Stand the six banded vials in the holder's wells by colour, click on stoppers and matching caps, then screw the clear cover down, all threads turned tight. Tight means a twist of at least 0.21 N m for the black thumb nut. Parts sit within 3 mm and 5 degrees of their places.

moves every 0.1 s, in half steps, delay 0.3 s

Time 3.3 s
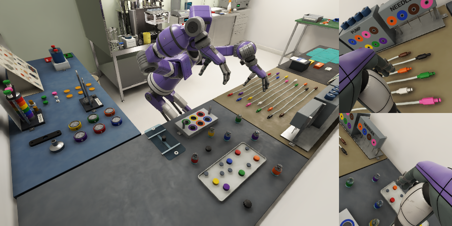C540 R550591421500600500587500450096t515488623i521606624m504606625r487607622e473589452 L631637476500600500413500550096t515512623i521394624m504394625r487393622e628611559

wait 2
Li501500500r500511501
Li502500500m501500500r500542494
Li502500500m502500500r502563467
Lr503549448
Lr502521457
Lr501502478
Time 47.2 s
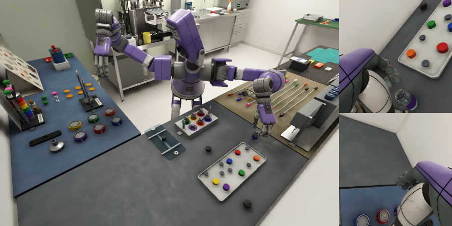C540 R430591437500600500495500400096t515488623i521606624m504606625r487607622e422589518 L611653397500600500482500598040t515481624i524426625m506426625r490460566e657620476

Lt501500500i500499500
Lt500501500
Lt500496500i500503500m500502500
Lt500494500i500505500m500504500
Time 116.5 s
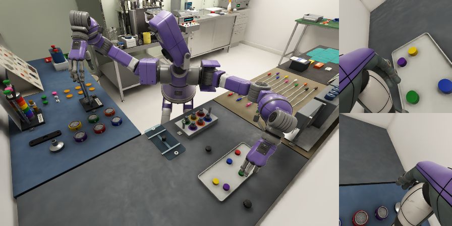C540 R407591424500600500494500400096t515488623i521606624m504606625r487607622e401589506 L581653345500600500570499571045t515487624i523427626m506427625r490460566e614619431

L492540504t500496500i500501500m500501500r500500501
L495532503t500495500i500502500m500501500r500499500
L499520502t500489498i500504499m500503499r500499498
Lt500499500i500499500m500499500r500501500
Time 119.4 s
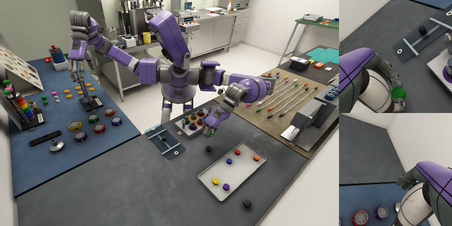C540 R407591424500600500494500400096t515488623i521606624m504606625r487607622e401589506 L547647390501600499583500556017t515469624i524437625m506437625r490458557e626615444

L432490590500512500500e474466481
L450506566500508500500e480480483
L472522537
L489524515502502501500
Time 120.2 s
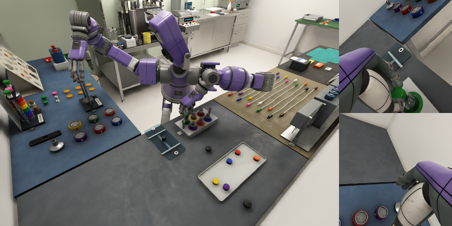C540 R407591424500600500494500400096t515488623i521606624m504606625r487607622e401589506 L524646421501600500590499543017t516469624i524437625m505437625r490457556e620608439

L503518499
L502520501
L502516501500502500500
L500508500
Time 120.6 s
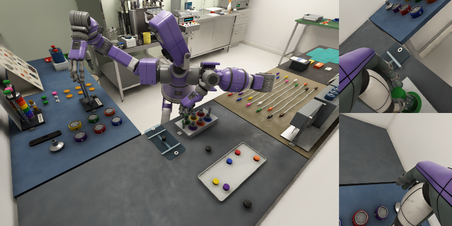C540 R407591424500600500494500400096t515488623i521606624m504606625r487607622e401589506 L524647420500600500590500543017t516469624i524437625m505437625r490457556e620609439

hold
hold
L500500500500498500500t501493498i499504499m500503499
Lt500501500i500500501m500501500
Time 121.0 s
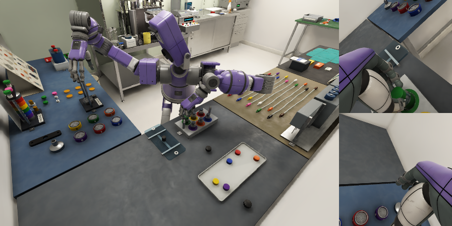C540 R407591424500600500494500400096t515488623i521606624m504606625r487607622e401589506 L525650421500600500591500542017t516469624i524437625m505437625r490457556e621611439

Li500499500m500499500
Lt500501500i500498500m500498500
Lt500501500m500498500
L500498500t500502500i500497500m500497500
L500488500500502500500t500503500i500497500m500497500
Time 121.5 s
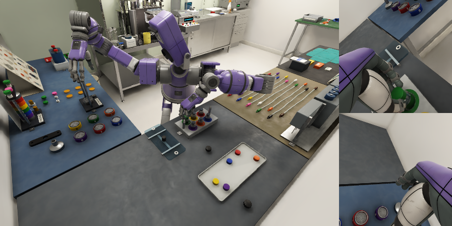C540 R407591424500600500494500400096t515488623i521606624m504606625r487607622e401589506 L525650421500600500590500543020t515471624i524436626m505436625r490457556e621611439

L500478500m500497500r500501503
L495478496t500502500i500498500r500502506
L487484494m501499500r500503506
L480492490r500501506
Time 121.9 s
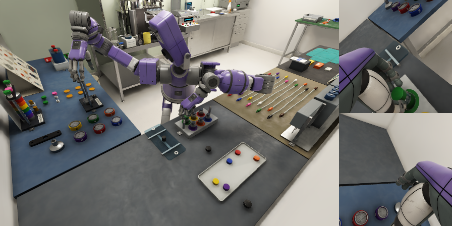C540 R407591424500600500494500400096t515488623i521606624m504606625r487607622e401589506 L525649421500600500591500542025t515473624i524433625m506433625r490457556e621610439

L477498486r500500504
L479506487t500501500
L486512491r500500502
L493516496r500500501
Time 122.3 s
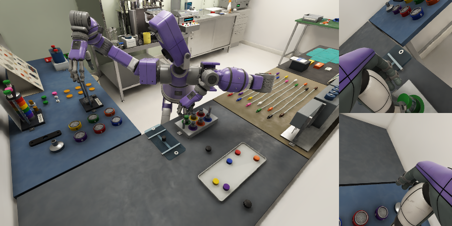C540 R407591424500600500494500400096t515488623i521606624m504606625r487607622e401589506 L522645419500600500591500542029t515475624i524431625m506431625r490460563e618609437

L498518499
L500522500
L500526500t500499501
Lt500499501
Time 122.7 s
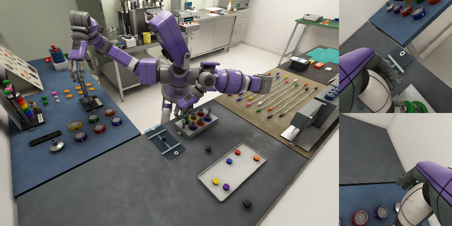C540 R407591424500600500494500400096t515488623i521606624m504606625r487607622e401589506 L519647417500600500591500542030t515476624i524431625m506431625r490460566e615609435

L502526501
L503526499499500502500t500498501
Lt501498501e509508505
hold
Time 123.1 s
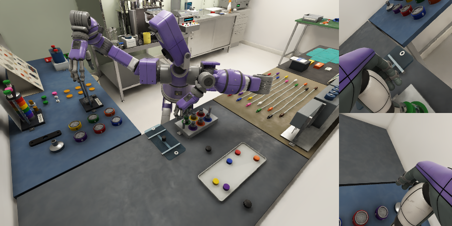C540 R407591424500600500494500400096t515488623i521606624m504606625r487607622e401589506 L519647418500600500591500542031t514477624i524431625m506431625r490460566e615609434

hold
L506496487499500502500t501501501i500497500m500496500
L515470471499498502500t501506501i500493500m500492500
L530466438497494503500t500508501
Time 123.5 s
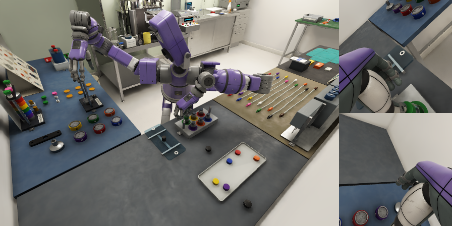C540 R407591424500600500494500400096t515488623i521606624m504606625r487607622e401589506 L519647417501600500591499542030t515476624i524431625m506431625r490460566e615608434

L545480411497492501500t499505500
L553502393500490500500t499502499m500499500e513516506
L553510385500490500500
L555510385497490501500
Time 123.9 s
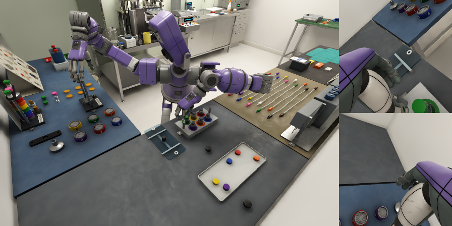C540 R407591424500600500494500400096t515488623i521606624m504606625r487607622e401589506 L522643411500600500590500544041t516481625i524425626m507424625r490460566e616608435

L555510385497490501500
L555510385498490499500e483508482
L555512385498490499500
L555510385498490499500
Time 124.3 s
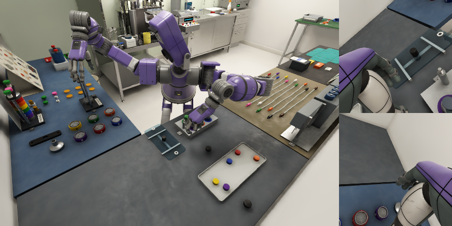C540 R407591424500600500494500400096t515488623i521606624m504606625r487607622e401589506 L533644388500600500587500550044t515483624i524424626m507423625r490460566e617612435

L556510383498490499500
L554510383498490499500
L550512388498490499500e432502456
L543510402498490499500
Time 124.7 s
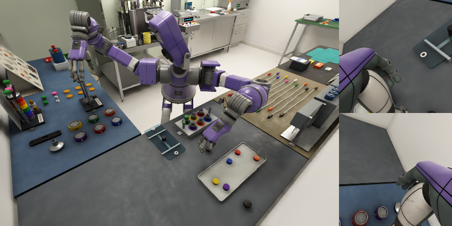C540 R407591424500600500494500400096t515488623i521606624m504606625r487607622e401589506 L545646364500600500583500556044t515483624i524424626m507423625r490460566e612615430

L535508421498492499500
L529510434498494499500
L521516448
L513520466499498497500
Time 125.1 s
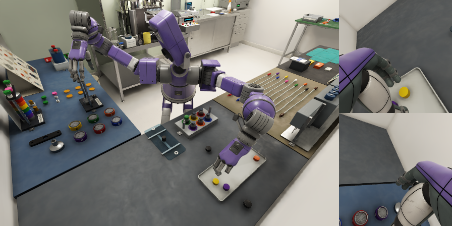C540 R407591424500600500494500400096t515488623i521606624m504606625r487607622e401589506 L556649341499600500579500562044t515483624i524424626m507423625r490460566e599616422

L503512484
L500502494
hold
L498498499500498500500
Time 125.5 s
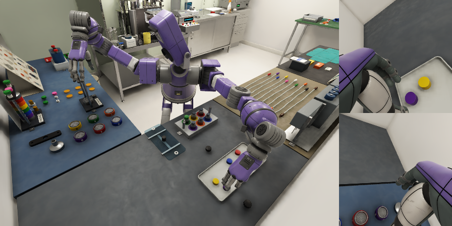C540 R407591424500600500494500400096t515488623i521606624m504606625r487607622e401589506 L561652330499600500577500564044t515483624i524424626m507423625r490460566e581616415

L498500499
L500500500500500500500
hold
hold
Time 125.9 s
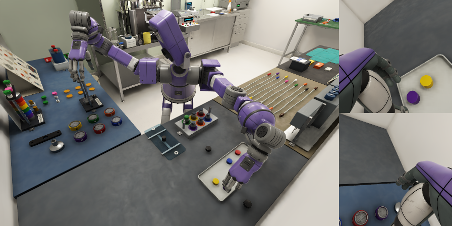C540 R407591424500600500494500400096t515488623i521606624m504606625r487607622e401589506 L561652329500600500576500565044t515483624i524424626m507423625r490460566e577616415

L495512503t500496500i500504500m500504500
L490526505t500495500i500506500m500505500
L491540508t500495500m500505500
L489544507t500496499i499502499m500502499
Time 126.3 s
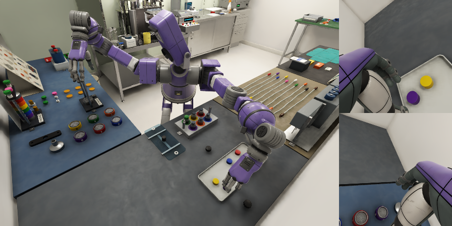C540 R407591424500600500494500400096t515488623i521606624m504606625r487607622e401589506 L561652329500600500576500565044t515483624i524424626m507423625r490460566e577616415

L492540506t500499500i500501500m500502500
L495530503t500497500i500502500m500502500
L500514500t501491498i499505499m500505499r500500497
L500504500t500501500i500499500m500499500r500500501
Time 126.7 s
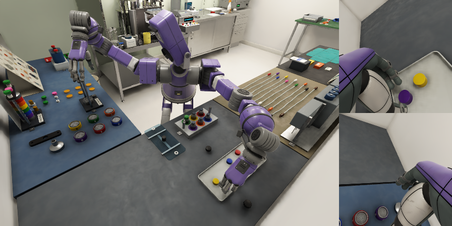C540 R407591424500600500494500400096t515488623i521606624m504606625r487607622e401589506 L559659331500600500576500565033t515477624i524430625m506429625r490460566e587621416

Lm500498500r500500501
Lt499505501
Lt500499500i500502500m500502500
Lt500496500i500505500m500504500
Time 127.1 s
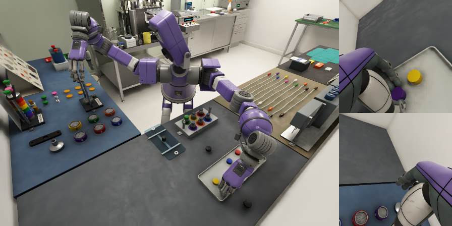C540 R407591424500600500494500400096t515488623i521606624m504606625r487607622e401589506 L558663331500600500576500565024t516472623i523433625m506432625r490460565e589623417

L502500501500498500500t500495500m500504500
Li500505500m500504500
Lt500497500m500504500
Lt501500500i500501500m499500500
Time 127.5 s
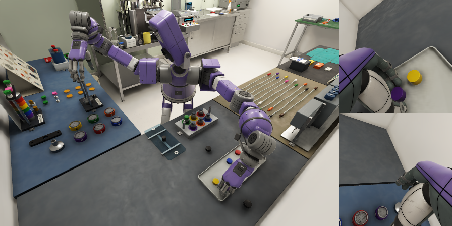C540 R407591424500600500494500400096t515488623i521606624m504606625r487607622e401589506 L558663331500600500576500565028t515475624i524432625m506432625r490460566e589623417

Lt501493498i499503499m500502499r500500499
L499496502t501487496i499506498m500505498r500500497
L497480510t501485496i499507498m500507498
L493462523500498500500r500500497e536476513
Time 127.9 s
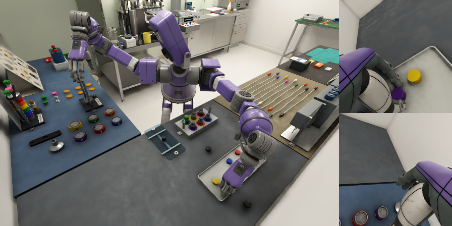C540 R407591424500600500494500400096t515488623i521606624m504606625r487607622e401589506 L559663331500600500576500565021t515472624i524436625m506435625r490460566e589623417

L484460550500496500500t501486496i499508497m500507497r500500497
L477470573500496500500i499509497m500508497r500500497
L469474591500496500500r500500497
L464476608502494501500e577480554
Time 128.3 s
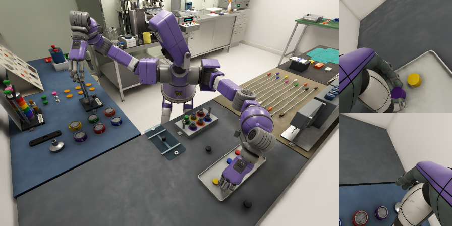C540 R407591424500600500494500400096t515488623i521606624m504606625r487607622e401589506 L558659333500600500575500566017t515469623i524437625m506436625r490460563e593621418

L461478618502492501500i498508498r500499497e565478552
L460478622502492501500e555478551
L458478619502494501500e541480542
L458478619502494501500r500499499e532480537
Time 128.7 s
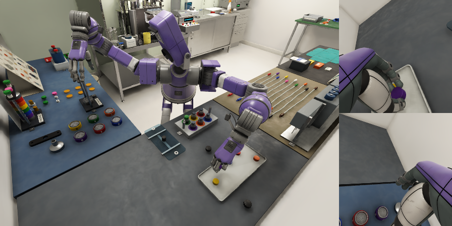C540 R407591424500600500494500400096t515488623i521606624m504606625r487607622e401589506 L552654351500600499573500568017t515469624i524437625m507436625r490460559e610617428

L460476622502494501500
L460476620502492501500
L460478615502492501500r500499499
L462482608502494501500
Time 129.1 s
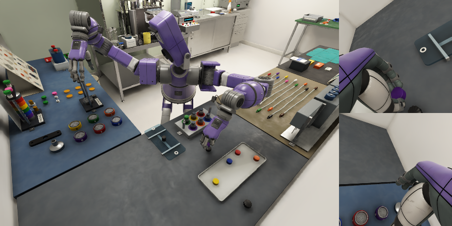C540 R407591424500600500494500400096t515488623i521606624m504606625r487607622e401589506 L543649377500600499569500572017t515469624i524437625m507436625r490458557e620613438

L470492589502496501500
L481504559e499502497
L488510532
L494506513
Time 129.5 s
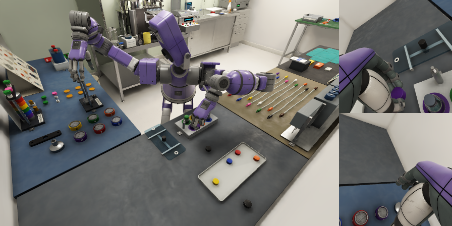C540 R407591424500600500494500400096t515488623i521606624m504606625r487607622e401589506 L535645401500600499565500576017t515469624i524437625m507436625r490457556e623609442

hold
hold
L501500498
hold
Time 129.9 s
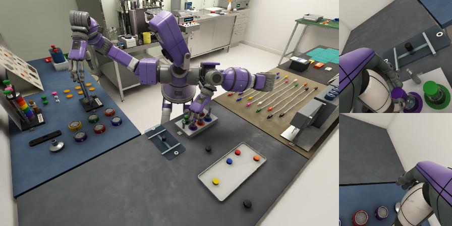C540 R407591424500600500494500400096t515488623i521606624m504606625r487607622e401589506 L533646410500600500564500577017t515469624i524437625m507436625r490457556e622609442

L500502500
L500510500500498500500
L502518501
L502520501
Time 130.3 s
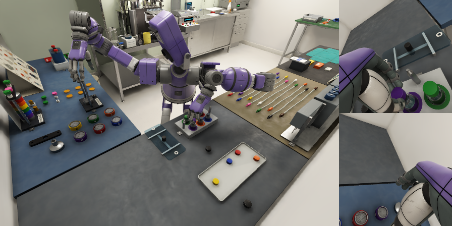C540 R407591424500600500494500400096t515488623i521606624m504606625r487607622e401589506 L533646410500600500564500576017t515469624i524437625m507436625r490457556e622609442

L500518500501500498500
hold
L500504500
Lt501488497i499506498m499506498
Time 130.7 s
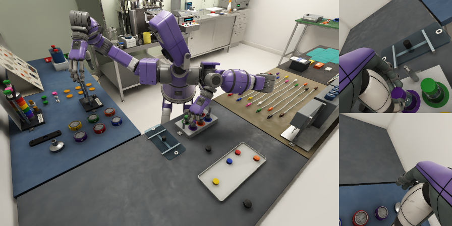C540 R407591424500600500494500400096t515488623i521606624m504606625r487607622e401589506 L533649410500600500564500577017t515469624i524437625m507436625r490457556e623611442

Lt501491498i499505499m499505498
Lt501493499i499504499m500504499
Lt500497500i500501500m501501500
L500500500500498500500t500500499i500499500m501499500
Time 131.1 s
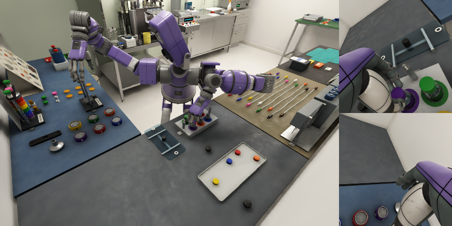C540 R407591424500600500494500400096t515488623i521606624m504606625r487607622e401589506 L533650410500600500564499577017t515470624i524437625m506437625r490457556e622611441

Lt500501499i500499500m500499500
L500502500i500498500m500498500
Lt500502500i500498500m500498500
L500498500500502500500t500503500i500497500m500497500
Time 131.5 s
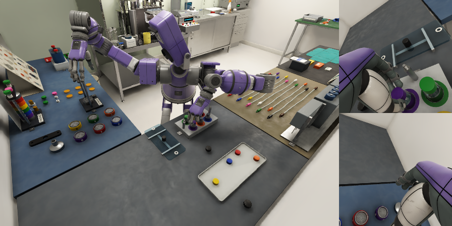C540 R407591424500600500494500400096t515488623i521606624m504606625r487607622e401589506 L533650410500600501563499578020t515471624i524436625m507435625r490457556e622611441

L500488500i500497500r500500501
L500478500m500498500r500501505
L497478497t500501501i500498500
L491484489t500501501r500501505
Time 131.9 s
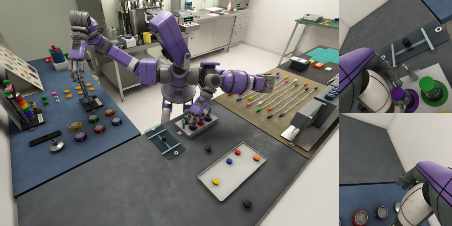C540 R407591424500600500494500400096t515488623i521606624m504606625r487607622e401589506 L533650410501600501564499577025t515474624i524433625m507433625r490457556e622611441

L485492481r500501505
L484498478r500501505
L487506481r500501503
L492510487
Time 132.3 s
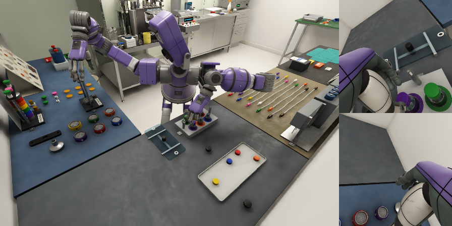C540 R407591424500600500494500400096t515488623i521606624m504606625r487607622e401589506 L532646408501600500564499577029t515475624i524431625m507431625r490458562e621609440

L496516492
L499518497
L500524500
L500528500
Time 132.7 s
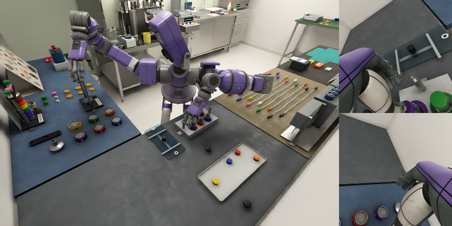C540 R407591424500600500494500400096t515488623i521606624m504606625r487607622e401589506 L529647405501600501564499577029t515476625i524431625m507431625r490460566e618609437

hold
L502528501
Le507506504
hold
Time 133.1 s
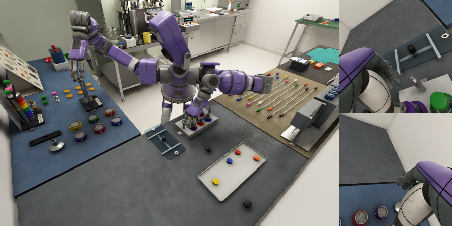C540 R407591424500600500494500400096t515488623i521606624m504606625r487607622e401589506 L529647405501600501564499577030t514476624i524431625m507431625r490460566e618610437

Lt501500501
hold
L503522497t502504501i500496500m500496500
L506496487t502509501i500493500m500492500
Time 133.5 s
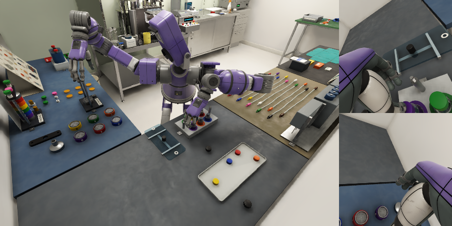C540 R407591424500600500494500400096t515488623i521606624m504606625r487607622e401589506 L529647405501600501564499577029t514476624i524431625m507431625r490460566e618609437

L512472470497496501500t502510501
L522472438496488501500t500508500
L531490407497482501500t499501500e497504495
L537510388499480502500t499498500e491508489
L542516381497478501500
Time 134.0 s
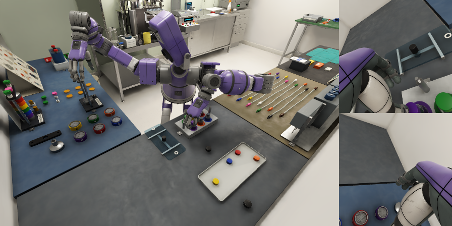C540 R407592424500600500494500400096t515488623i521606624m504606625r487607622e401589506 L530645402501600501563498578043t516483625i524425625m507424625r490460566e618609437

L542520379498478499500
L542520379498478499500
L540520378498478499500e467510471
L540518380497478501500e462506469
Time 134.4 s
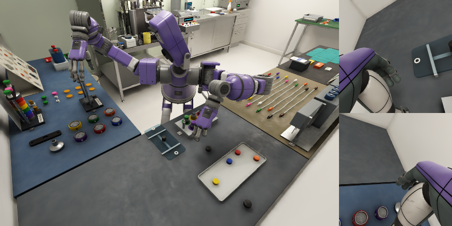C540 R407591424500600500494500400096t515488623i521606624m504606625r487607622e401589506 L537645380500600501551499586044t515483625i524424625m507423625r490460566e616610435

L538518386497478501500e456506467
L534516398496480499500
L527514422496484499500
L517508447498490499500
